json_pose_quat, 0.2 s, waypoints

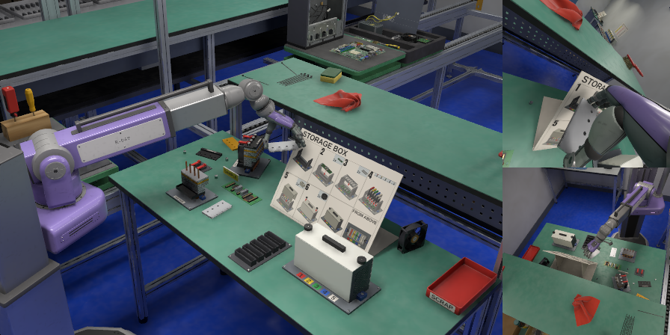R 655 -421 246, -11 -8 -99, 68 -73 -1, 93, tips 15 -9 122, 22 102 119, 4 103 123, -14 114 115, -30 106 95. Base. Camera -812 -1235 1165, 72 46 -52, 54 -84 0
{"arm": {"position": [0.655, -0.421, 0.246], "rotation": [0.020, 0.929, 0.364, -0.065], "gripper": 0.093, "thumb": [0.015, -0.009, 0.122], "index": [0.022, 0.102, 0.119], "middle": [0.004, 0.103, 0.123], "ring": [-0.014, 0.114, 0.115], "little": [-0.030, 0.106, 0.095]}, "base": [0.000, 0.000, 0.000]}

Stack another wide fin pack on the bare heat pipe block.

{"arm": {"position": [0.651, -0.410, 0.243], "rotation": [0.018, 0.937, 0.344, -0.066], "gripper": 0.082, "thumb": [0.015, 0.000, 0.124], "index": [0.021, 0.095, 0.121], "little": [-0.030, 0.107, 0.095]}}
